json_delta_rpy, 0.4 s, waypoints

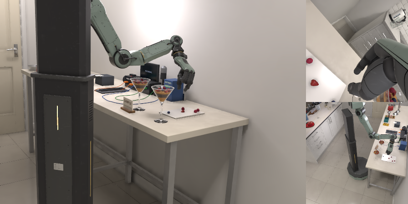R 311 -491 161, -16 18 -97, -62 -78 -4, 12, tips 19 34 149, 21 78 150, 8 52 90, -13 48 79. Base. Camera -1435 -651 478, 96 18 -23, 19 -98 5

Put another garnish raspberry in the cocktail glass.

{"arm": {"position": {"x": 91.7, "y": -4.5, "z": -96.1}, "rotation": {"roll": 1.5, "pitch": 7.1, "yaw": 4.2}, "thumb": {"thumb_x": -0.2, "thumb_y": 0.0, "thumb_z": -0.7}, "index": {"index_x": -0.1, "index_y": 0.2, "index_z": 0.0}, "middle": {"middle_x": 0.0, "middle_y": -0.1, "middle_z": 0.0}, "ring": {"ring_x": 0.0, "ring_y": 0.0, "ring_z": -0.6}}, "base": {"forward": 0.2, "left": 0.0, "turn_left": 0.0}}
